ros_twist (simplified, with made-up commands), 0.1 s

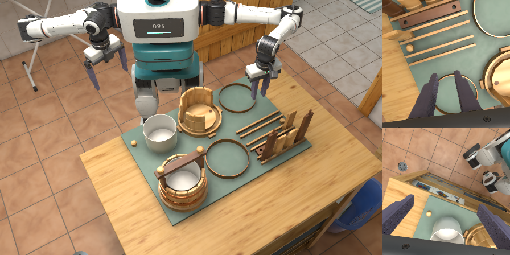R 340 -190 279, 0 0 -100, -69 73 0, 128. L 376 397 188, 0 -1 -100, 35 -94 1, 33. Base. Camera 1320 127 1282, -58 -1 -81, 2 100 -2

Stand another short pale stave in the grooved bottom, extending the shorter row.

right_twist: {linear: {x: 0.000, y: 0.000, z: 0.000}, angular: {x: 0.00, y: 0.00, z: 0.00}}
right_gripper: {position: 0.128}
left_twist: {linear: {x: 0.061, y: 0.153, z: 0.001}, angular: {x: 0.02, y: 0.04, z: 1.82}}
left_gripper: {position: 0.033}
cmd_vel: {linear: {x: 0.000, y: 0.000}, angular: {z: 0.00}}
